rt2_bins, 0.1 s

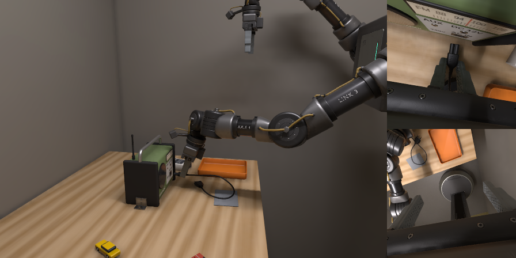R 523 -39 501, 0 0 -100, 0 -100 0, 110. L 720 164 57, 32 3 -95, 11 -99 0, 19. Camera 410 1029 444, 29 -93 -23, -95 -30 0

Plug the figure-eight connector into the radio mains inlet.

0 128 128 128 128 128 128 0 128 128 128 128 128 128 255
